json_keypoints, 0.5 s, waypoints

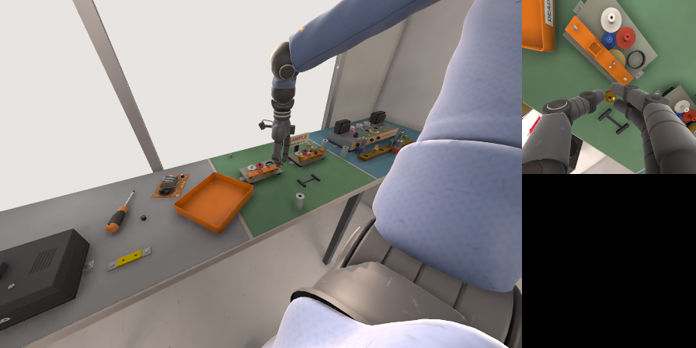R 536 -517 97, -1 -2 -100, 49 -87 2, 11, tips 0 -19 176, 15 11 178, -15 19 178. Base. Head -40 37. Camera 120 -62 487, 61 -51 -60, -65 -76 0
{"arm": {"points": [536.6, -514.3, 217.1, 528.3, -503.4, 96.8, 543.5, -530.7, 97.4], "thumb": [0.0, -18.7, 176.4], "index": [15.2, 11.3, 177.8], "middle": [-15.2, 18.8, 177.8]}, "base": [0.0, 0.0, 0.000], "head": [-0.704, 0.644]}

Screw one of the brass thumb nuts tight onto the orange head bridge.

{"arm": {"points": [592.1, -419.0, 211.1, 581.6, -409.9, 91.0, 602.0, -430.6, 91.2], "thumb": [0.0, -17.7, 175.9], "index": [15.2, 10.5, 177.9], "middle": [-15.2, 17.1, 177.7]}, "base": [0.0, -0.1, -0.001], "head": [-0.703, 0.644]}
